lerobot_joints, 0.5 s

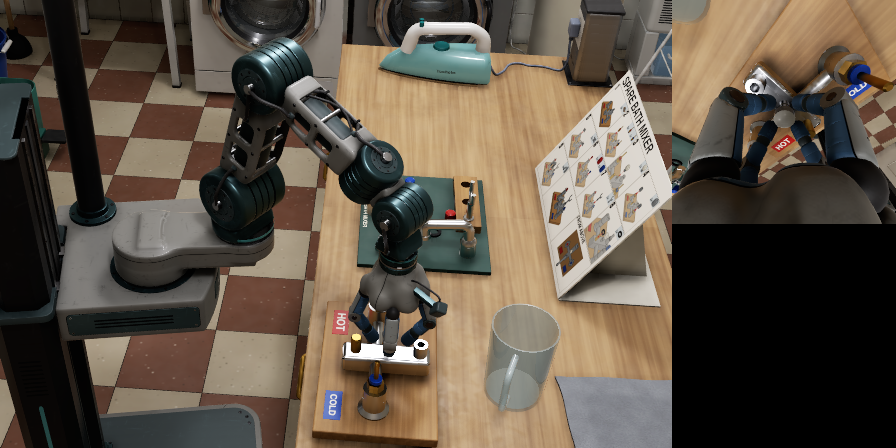R joints 2 45 8 115 0 57 146, 453 -250 95, 0 0 -100, -97 23 0, 36, tips 0 -27 157, 28 0 157, 0 27 157, -27 0 157. Torso joints 579. Base. Camera 187 -1316 1221, 12 77 -63, 99 -13 3
{"j1.pos": 2.3, "j2.pos": 44.6, "j3.pos": 8.5, "j4.pos": 115.0, "j5.pos": 0.1, "j6.pos": 56.5, "j7.pos": 146.1, "grip.pos": 22, "thumb_x.pos": 0.0, "thumb_y.pos": -27.4, "thumb_z.pos": 157.1, "index_x.pos": 27.6, "index_y.pos": 0.0, "index_z.pos": 157.1, "middle_x.pos": 0.0, "middle_y.pos": 27.3, "middle_z.pos": 157.2, "ring_x.pos": -26.9, "ring_y.pos": 0.0, "ring_z.pos": 157.0, "t1.pos": 578.8, "forward.pos": 0.0, "left.pos": 0.0, "turn_left.pos": 0.0}

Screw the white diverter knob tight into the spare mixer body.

{"j1.pos": 4.5, "j2.pos": 41.9, "j3.pos": 7.7, "j4.pos": 116.1, "j5.pos": 0.1, "j6.pos": 56.2, "j7.pos": 128.3, "grip.pos": 23, "thumb_x.pos": 0.0, "thumb_y.pos": -28.2, "thumb_z.pos": 157.2, "index_x.pos": 28.9, "index_y.pos": 0.0, "index_z.pos": 157.2, "middle_x.pos": 0.0, "middle_y.pos": 28.7, "middle_z.pos": 157.2, "ring_x.pos": -28.1, "ring_y.pos": 0.0, "ring_z.pos": 157.0, "t1.pos": 578.8, "forward.pos": 0.0, "left.pos": 0.0, "turn_left.pos": 0.0}
